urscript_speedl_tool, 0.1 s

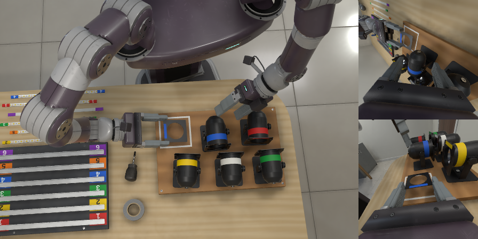R -35 1170 311, 95 30 6, 7 -1 -100, 69. L 154 1098 347, -62 72 -32, 74 67 7, 74. Base. Camera 1203, 1 96 28, 100 -1 0

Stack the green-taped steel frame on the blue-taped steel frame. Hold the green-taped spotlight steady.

speedl(in_tool([-0.019, -0.005, 0.005, -0.03, 0.00, 0.06]), a=5) # right
rq_move(98) # right
speedl(in_tool([0.000, 0.000, 0.000, 0.00, 0.00, 0.00]), a=5) # left
rq_move(54) # left
set_base([0.000, 0.000, 0.00])
